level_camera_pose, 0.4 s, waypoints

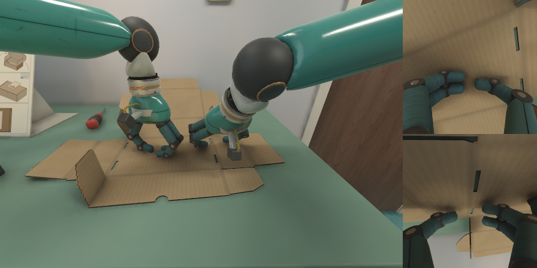R 33 207 352, -18 78 60, -98 -8 -19, 40, tips 0 -29 130, 12 27 131, -12 28 130. L -108 223 316, 1 100 -1, -96 1 29, 15, tips 0 16 125, 12 -16 127, -12 -16 127. Base. Head -7 28. Camera 220, 0 47 88, 100 0 0
R508552338482578560402492481040t500500500i500500500m500500500 L473556329501600499404501529015t500500500i500500500m500500500 B500500500 E500500

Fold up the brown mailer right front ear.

R509546333486592537401491485040t500500499 L472559329500600499404500529023t500505504i500497504m500497504
